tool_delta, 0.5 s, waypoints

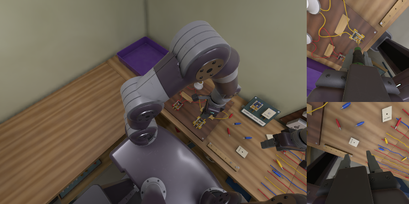R 517 577 94, 1 100 0, 99 -1 -17, 52. L 264 590 258, 1 100 0, -35 0 -94, 30. Base. Camera 749, 0 88 48, 100 0 0

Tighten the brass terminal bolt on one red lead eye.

R500501500 L500500488500500502490 B500500500
